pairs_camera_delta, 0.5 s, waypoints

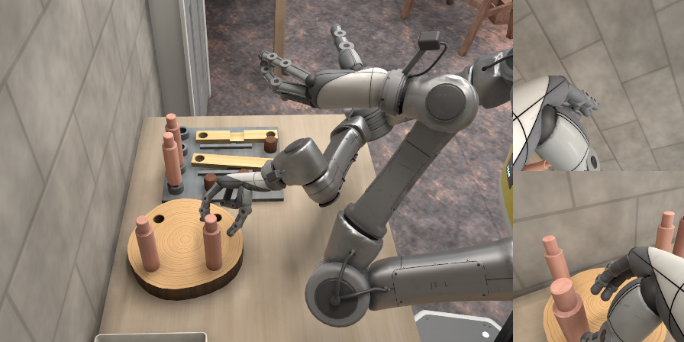R -81 112 1148, -41 89 17, -78 -44 43, 50, tips 13 17 134, 26 83 136, 8 84 135, -11 44 66. L 70 -192 808, -44 -70 57, 88 -46 13, 104, tips 9 10 133, 25 -112 135, 6 -113 135, -11 -113 131. Camera 1024, 0 -72 -69

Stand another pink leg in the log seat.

R: position x=-27 y=-153 z=+131 rotation rx=-1.5 ry=+10.2 rz=+10.7 grip=+4 thumb thumb_x=+0 thumb_y=-3 thumb_z=+0 index index_x=-1 index_y=+2 index_z=+0 middle middle_x=-1 middle_y=+1 middle_z=+0 ring ring_x=+0 ring_y=-1 ring_z=+5 | L: position x=+0 y=+0 z=+1
